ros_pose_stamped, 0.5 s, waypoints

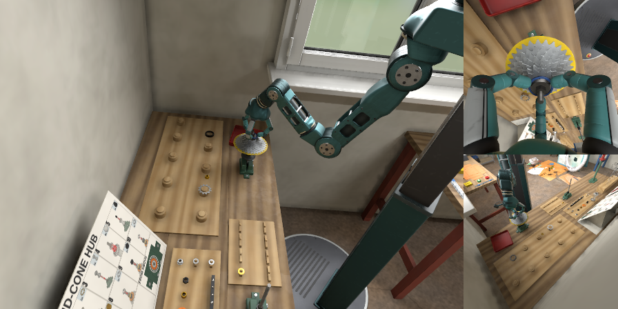R 473 106 180, -4 13 -99, -97 25 7, 36, tips 0 -26 136, 23 13 136, -23 13 136. Base. Camera -44 929 914, 45 -61 -66, -74 -66 11
pose: {position: {x: 0.4728, y: 0.1056, z: 0.1800}, orientation: {x: -0.610, y: 0.789, z: 0.063, w: 0.026}}
gripper: {position: 0.0362}
thumb: {thumb_x: 0.0000, thumb_y: -0.0260, thumb_z: 0.1358}
index: {index_x: 0.0227, index_y: 0.0131, index_z: 0.1361}
middle: {middle_x: -0.0233, middle_y: 0.0134, middle_z: 0.1360}
base: {forward: 0.0000, left: 0.0000, turn_left: 0.000}

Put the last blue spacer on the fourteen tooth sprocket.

pose: {position: {x: 0.4732, y: 0.1059, z: 0.1768}, orientation: {x: -0.610, y: 0.789, z: 0.063, w: 0.026}}
gripper: {position: 0.0212}
thumb: {thumb_x: 0.0000, thumb_y: -0.0206, thumb_z: 0.1328}
index: {index_x: 0.0122, index_y: 0.0076, index_z: 0.1298}
middle: {middle_x: -0.0128, middle_y: 0.0080, middle_z: 0.1300}
base: {forward: -0.0002, left: 0.0000, turn_left: 0.000}
